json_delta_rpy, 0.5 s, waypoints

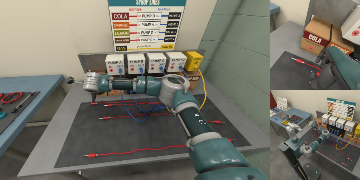R 588 189 135, 1 27 -96, 100 -7 -1, 16, tips 17 25 107, 17 69 108, 7 44 74, -10 40 66, -21 39 60. Base. Head -6 41. Camera 137 -9 565, 75 -8 -66, -10 -99 0

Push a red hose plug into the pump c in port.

{"arm": {"position": {"x": 18.4, "y": -60.2, "z": -75.3}, "rotation": {"roll": -0.3, "pitch": -0.7, "yaw": 1.7}, "thumb": {"thumb_x": 0.3, "thumb_y": -0.9, "thumb_z": -0.2}, "index": {"index_x": -0.1, "index_y": -0.1, "index_z": 0.0}, "middle": {"middle_x": 0.0, "middle_y": 0.0, "middle_z": 0.1}, "little": {"little_x": 0.6, "little_y": 0.1, "little_z": -0.5}}, "base": {"forward": 0.1, "left": 0.0, "turn_left": 0.0}, "head": {"pan": 0.0, "tilt": 0.1}}
